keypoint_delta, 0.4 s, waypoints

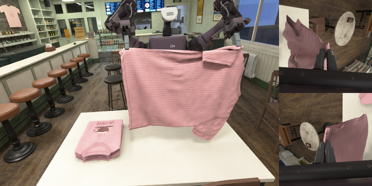R -70 121 807, 1 76 -65, 0 65 76, 2. L 475 147 807, 0 76 -65, 0 -65 -76, 6. Base. Camera 752, -3 42 91, 100 7 0

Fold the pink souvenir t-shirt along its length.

R499501497498501500499495492 L500501496500502502500497495 B500500500
